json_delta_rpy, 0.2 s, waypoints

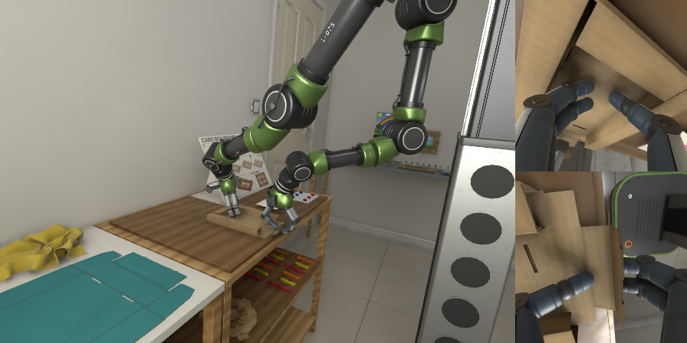R 373 -17 794, -11 -1 -99, -99 -3 11, 19, tips 0 -16 126, 12 20 130, -12 20 130. L 549 -10 814, -27 -14 -95, 52 -85 -2, 16, tips 0 17 145, 12 -16 146, -12 -16 146. Base. Camera -34 796 1195, 52 -83 -22, -84 -54 6

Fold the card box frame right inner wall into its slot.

{"right": {"position": {"x": 8.9, "y": 1.0, "z": 10.0}, "rotation": {"roll": -0.1, "pitch": 13.9, "yaw": 0.3}, "grip": 0.11, "thumb": {"thumb_x": 0.0, "thumb_y": 1.3, "thumb_z": -0.1}, "index": {"index_x": 0.0, "index_y": -2.2, "index_z": -0.3}, "middle": {"middle_x": 0.0, "middle_y": -2.1, "middle_z": -0.5}}, "left": {"position": {"x": -2.7, "y": 0.1, "z": -11.8}, "rotation": {"roll": -0.9, "pitch": 0.1, "yaw": -0.5}, "thumb": {"thumb_x": 0.0, "thumb_y": -0.5, "thumb_z": 0.2}, "index": {"index_x": 0.0, "index_y": -0.4, "index_z": 2.6}, "middle": {"middle_x": 0.0, "middle_y": 0.9, "middle_z": 0.8}}, "base": {"forward": -0.2, "left": 0.2, "turn_left": 0.0}}
